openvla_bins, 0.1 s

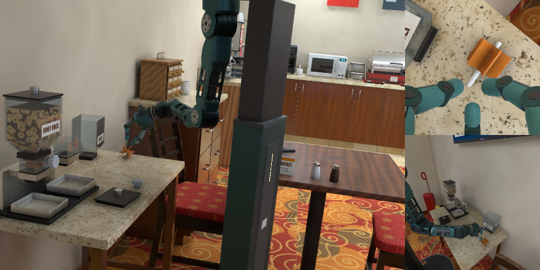R -314 21 1986, -55 77 33, 83 53 14, 24, tips 0 -20 152, 18 10 152, -17 10 152. Base. Camera 585, 8 -97 -22

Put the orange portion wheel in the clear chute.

129 130 136 126 131 130 41 128 128 128 128 128 128 128 128 128 128 128 128
